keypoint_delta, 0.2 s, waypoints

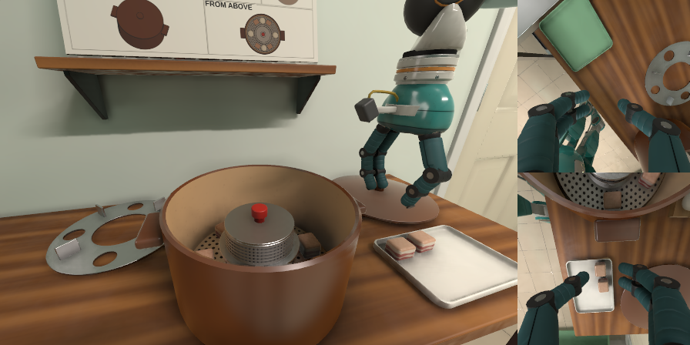R 205 140 284, 0 100 0, -25 0 97, 41, tips 0 -29 146, 12 29 146, -12 29 147. L -381 68 103, 0 100 1, 39 -1 92, 39, tips 0 29 146, 12 -28 146, -12 -28 146. Base. Head -14 22. Camera 274, 0 37 93, 100 0 0

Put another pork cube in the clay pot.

R532534500t500500500i500500500m500500500 L500500500501500504497500496t500500500i500500500m500500500 E501500
